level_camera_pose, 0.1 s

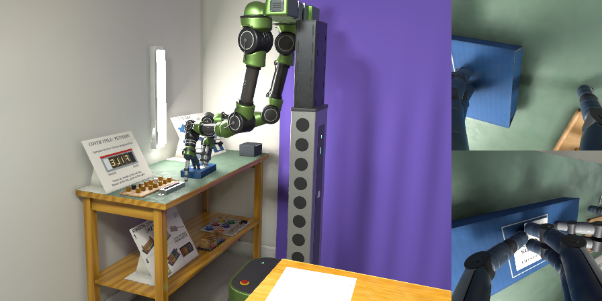R -109 557 2567, -16 87 -46, -30 -49 -82, 0, tips 0 -7 145, 12 6 147, -12 6 146. L -175 584 2434, 5 98 19, -31 20 -93, 126, tips 0 75 146, 12 -76 146, -12 -75 146. Base. Camera 618, 0 19 98, 100 -1 0
R473639892484587454470451418000t500500500i500500500m500500500 L456646859505598519469520407126t500500500i500500500m500500500 B500500500

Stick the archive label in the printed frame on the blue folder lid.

R472637893478576439474435428000t500515492i500486493m500491496 L457648858504599513469514406119t500499500i500513505m500509504
